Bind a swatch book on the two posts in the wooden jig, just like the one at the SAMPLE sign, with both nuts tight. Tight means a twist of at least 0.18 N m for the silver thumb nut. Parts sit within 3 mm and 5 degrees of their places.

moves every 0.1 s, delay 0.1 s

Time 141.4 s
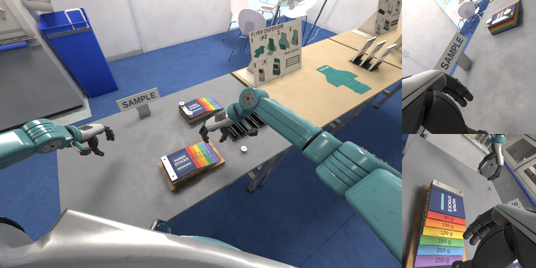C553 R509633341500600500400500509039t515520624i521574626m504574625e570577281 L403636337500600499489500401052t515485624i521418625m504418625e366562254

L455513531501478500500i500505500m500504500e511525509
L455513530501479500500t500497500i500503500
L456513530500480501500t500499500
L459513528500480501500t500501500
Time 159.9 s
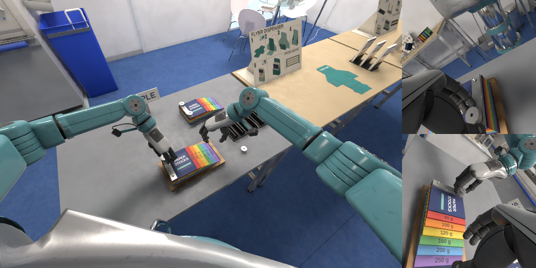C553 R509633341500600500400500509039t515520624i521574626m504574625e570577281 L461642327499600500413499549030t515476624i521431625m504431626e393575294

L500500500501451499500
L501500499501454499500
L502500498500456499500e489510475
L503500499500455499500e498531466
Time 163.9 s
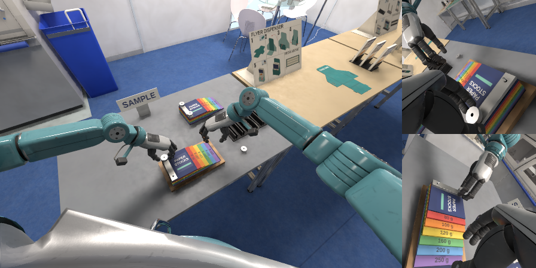C553 R509633341500600500400500509039t515520624i521574626m504574625e570577281 L461642326499600500407499464029t515475624i521431625m504431625e381574281

L500500501500446500500t500497500i500502500m500503500
L499499502501442501500t500495500i500504500m500504500
L499499502502442501500m500504500
L500499501501452501500t500496500i500504500m500504500
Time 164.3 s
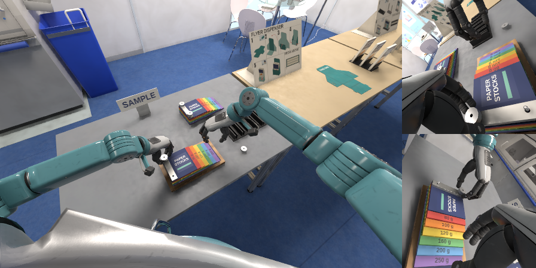C553 R509633341500600500400500509039t515520624i521574626m504574625e570577281 L461642326500600499456499410025t515473624i521433625m504433625e387591268

L500500500501468501500t500501500i500504500m500503500
L499501500500495501500t500495499i500502500m500501500
L499501500500521501500t501488497i500505498m501502499
L499501499500543501500t502480494i499509497m501504498
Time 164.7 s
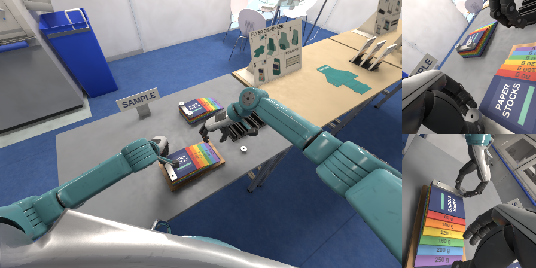C553 R509633341500600500400500509039t515520624i521574626m504574625e570577281 L461641327500600500499500400022t515473625i521436625m504436625e398602263

L500501499500554500500t501482494
L500500500499556500500t500483495i499510497m500506498
L499500500499554500500
L499500501500550499500m500507498
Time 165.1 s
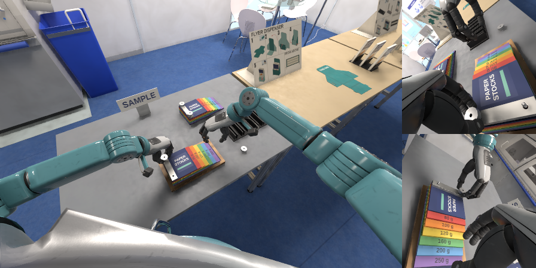C553 R509633341500600500400500509039t515520624i521574626m504574625e570577282 L461642326499600500435499424018t517469624i521437625m504436625e384586271

L498500502500546499500
L499500502500544499500
L499500502500547499500
L500500501500552499500
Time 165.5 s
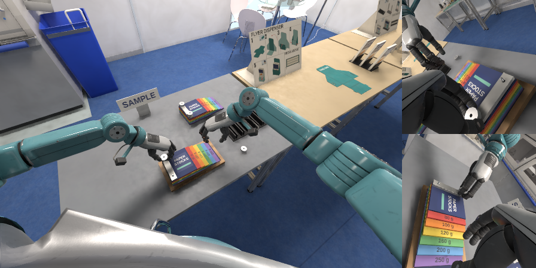C553 R509633341500600500400500509039t515520624i521574626m504574625e570577282 L461642326499600500402499482017t517469624i521437625m504436625e383577281

L501500501500556500500
L501500501499559500500
L501500501499562500500t498484495
L502500500499563500500t497485495i500509497e547494536
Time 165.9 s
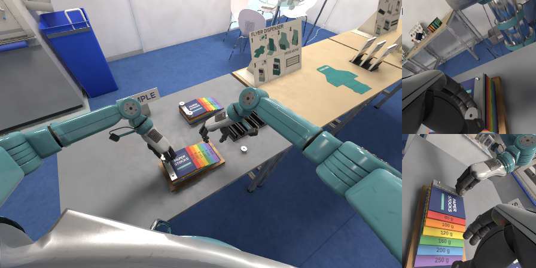C553 R509633341500600500400500509039t515520624i521574626m504574625e570577281 L460642327500600501417500556017t517469624i521437625m504436625e396580292

L502499500500555500500t499493498i500504499m500503499
L502499500500542500500t500499500i500499500m500499500
L502499500500527500500t500501500
Lt500501500i500498500m500498500
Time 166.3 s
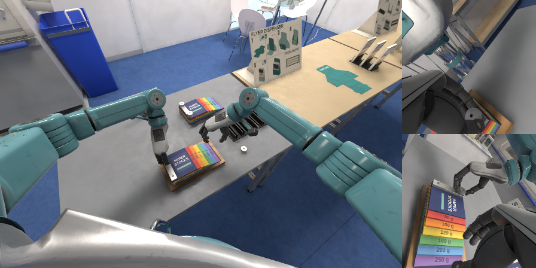C553 R509633340500600500400500509039t515520624i521574626m504574625e570577281 L460642327501600500480500598019t517470624i521436625m503436625e411578303

Lt499502500i500498500m500497500
L501500499499501500500t499503500i500497500m500496500
Li500497500
Lt499502499i500499500
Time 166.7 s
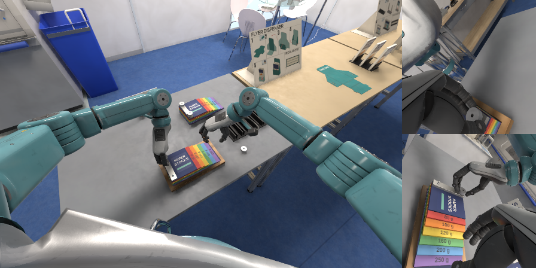C553 R509633341500600500400500509039t515520624i521574626m504574625e570577281 L461642327501600500490500600025t518473624i521434625m504433625e414577305

L500500500500492500500
L500500500500480500500
L499500500500465500500m500499500
L499500500500450500500t499500501i500499500e463501479
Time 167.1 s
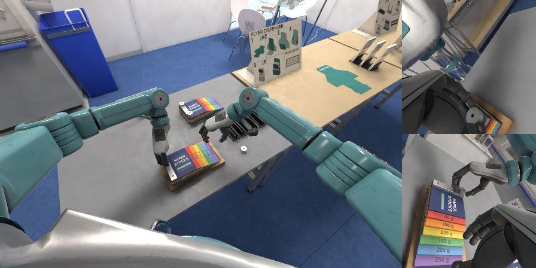C553 R509633341500600500400500509039t515520624i521574626m504574625e570577281 L461642327500600500477501597028t517475624i521433625m504432625e411578303

L500500500500442500500t499501501
L500500500500439500500
L500500499500440500500t499500500i500499500
L500500500501443499500t499500500
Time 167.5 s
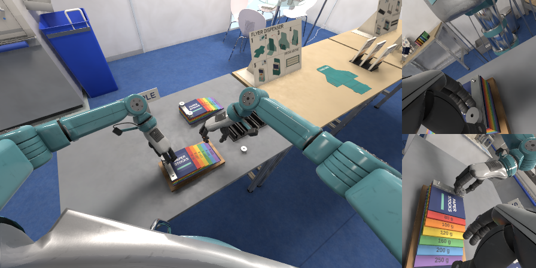C553 R509633341500600500400500509039t515520624i521574626m504574625e570577281 L461642327499600500415499552030t516476624i521432625m504431625e395579293

L500500500501447499500
L501499499500450499500e480501472
L502499499500451499500e491520466
L503500499501449499500e505541456
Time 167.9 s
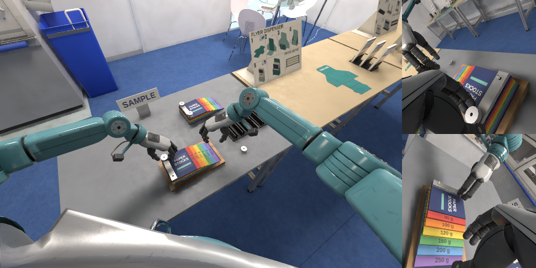C553 R509633341500600500400500509039t515520624i521574626m504574625e570577281 L461642326499600500403499477030t515476624i521431625m504431625e383577280

L501500500501446500500t500499500i500499500e519549454
L498500502501442501500t500495500i500504500m501505500
L498500502501440501500
L500499501501446501500t500495500m500505500
